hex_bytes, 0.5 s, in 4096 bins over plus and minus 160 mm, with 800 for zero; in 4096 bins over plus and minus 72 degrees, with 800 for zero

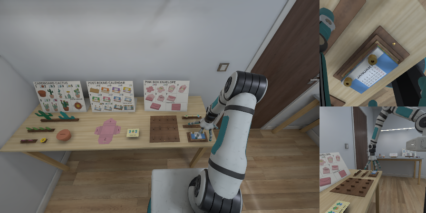R 350 870 499, 0 100 0, -17 0 -98, 158, tips 0 -90 147, 112 -36 130, 52 71 147, -51 70 148, -112 -36 129. Base. Camera 936, 0 75 66, 100 0 0

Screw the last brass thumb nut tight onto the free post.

8008008008087FF4F11218008BD80E8008008007D07BC7FF83E7A5803800800800800800800
